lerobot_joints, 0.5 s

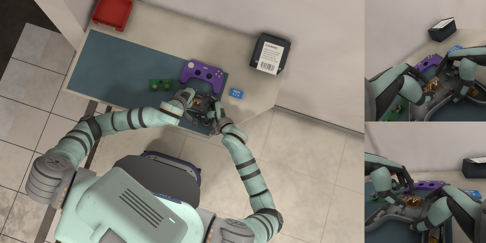R joints 11 34 -36 107 47 -35 68, 419 -68 16, 2 80 -60, 100 -2 0, 41, tips 14 3 105, 13 77 105, 5 38 53. L joints 31 13 -50 106 33 -100 98, 420 -30 42, 3 -23 -97, -100 0 -3, 13, tips 12 -22 104, 15 -58 105, 5 -38 53. Torso joints 342. Base. Camera 149 -66 1204, 16 4 -99, 31 -95 1
{"right_j1.pos": 10.6, "right_j2.pos": 33.9, "right_j3.pos": -35.7, "right_j4.pos": 106.5, "right_j5.pos": 47.1, "right_j6.pos": -35.3, "right_j7.pos": 67.6, "right_grip.pos": 51, "right_thumb_x.pos": 13.9, "right_thumb_y.pos": 3.4, "right_thumb_z.pos": 104.9, "right_index_x.pos": 13.1, "right_index_y.pos": 77.0, "right_index_z.pos": 105.5, "right_middle_x.pos": 5.1, "right_middle_y.pos": 37.7, "right_middle_z.pos": 53.0, "left_j1.pos": 31.5, "left_j2.pos": 13.1, "left_j3.pos": -49.9, "left_j4.pos": 106.2, "left_j5.pos": 33.4, "left_j6.pos": -100.1, "left_j7.pos": 97.9, "left_grip.pos": 16, "left_thumb_x.pos": 12.5, "left_thumb_y.pos": -22.4, "left_thumb_z.pos": 103.8, "left_index_x.pos": 15.5, "left_index_y.pos": -58.2, "left_index_z.pos": 104.8, "left_middle_x.pos": 5.4, "left_middle_y.pos": -37.7, "left_middle_z.pos": 52.7, "t1.pos": 342.4, "forward.pos": 0.0, "left.pos": 0.0, "turn_left.pos": 0.0}

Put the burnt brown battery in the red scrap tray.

{"right_j1.pos": 10.6, "right_j2.pos": 33.8, "right_j3.pos": -35.8, "right_j4.pos": 106.4, "right_j5.pos": 47.0, "right_j6.pos": -35.2, "right_j7.pos": 67.5, "right_grip.pos": 32, "right_thumb_x.pos": 14.4, "right_thumb_y.pos": 34.6, "right_thumb_z.pos": 100.7, "right_index_x.pos": 15.0, "right_index_y.pos": 44.8, "right_index_z.pos": 101.5, "right_middle_x.pos": 5.1, "right_middle_y.pos": 37.7, "right_middle_z.pos": 52.9, "left_j1.pos": 31.8, "left_j2.pos": 13.0, "left_j3.pos": -49.4, "left_j4.pos": 106.9, "left_j5.pos": 34.5, "left_j6.pos": -101.6, "left_j7.pos": 98.2, "left_grip.pos": 0, "left_thumb_x.pos": 18.5, "left_thumb_y.pos": -52.4, "left_thumb_z.pos": 90.8, "left_index_x.pos": 17.1, "left_index_y.pos": -28.8, "left_index_z.pos": 91.9, "left_middle_x.pos": 5.4, "left_middle_y.pos": -37.8, "left_middle_z.pos": 52.5, "t1.pos": 342.5, "forward.pos": 0.1, "left.pos": 0.0, "turn_left.pos": 0.0}
